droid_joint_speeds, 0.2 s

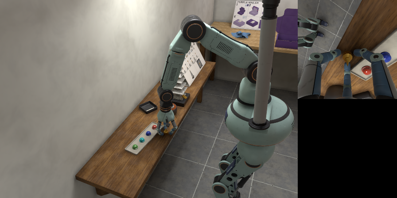R joints -27 45 114 -9 16 35, 379 202 15, 0 0 -100, 100 0 0, 38, tips 0 -27 146, 23 14 146, -23 13 147. Torso joints 309. Base. Camera -70 1236 961, 39 -74 -54, -90 -44 -5

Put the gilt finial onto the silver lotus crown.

[0.00, 0.00, 0.00, 0.00, 0.00, 0.00, 0.79, 0.000, 0.045, 0.000, -0.022, -0.007, 0.000, 0.020, -0.008, 0.001, 0.000, 0.000, 0.000, 0.00]
